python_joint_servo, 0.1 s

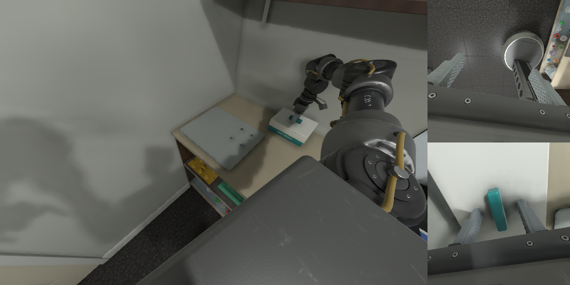R joints 99 75 -121 47 -75 17 53, 367 -778 99, 0 0 -100, -20 98 0, 61. L joints 164 -14 128 139 28 39 148, 305 391 368, 0 0 -100, 0 -100 0, 110. Torso joints 791. Base. Head -34 50. Camera 114 -43 632, 53 -36 -77, -56 -83 0
right.servo_j([1.736, 1.305, -2.117, 0.826, -1.309, 0.291, 0.921])
right.gripper.move(0.061)
left.servo_j([2.856, -0.243, 2.230, 2.420, 0.483, 0.673, 2.578])
left.gripper.move(0.110)
torso.move(0.791)
base.move(0.000, 0.000, 0.000)
head.move(-0.598, 0.872)

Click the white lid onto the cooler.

right.servo_j([1.735, 1.306, -2.116, 0.829, -1.309, 0.290, 0.923])
right.gripper.move(0.070)
left.servo_j([2.856, -0.241, 2.229, 2.420, 0.482, 0.672, 2.577])
